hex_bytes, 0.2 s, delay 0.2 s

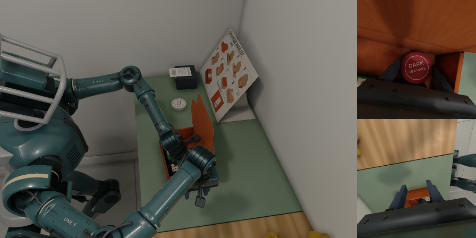R 61 810 472, -1 99 11, -98 1 -21, 50. L 61 971 686, 42 90 10, 22 0 -98, 79. Base. Camera 991, 0 71 70, 100 -1 0

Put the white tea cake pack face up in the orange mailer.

8008008008008008008B88737FA5D4800800800471800800800
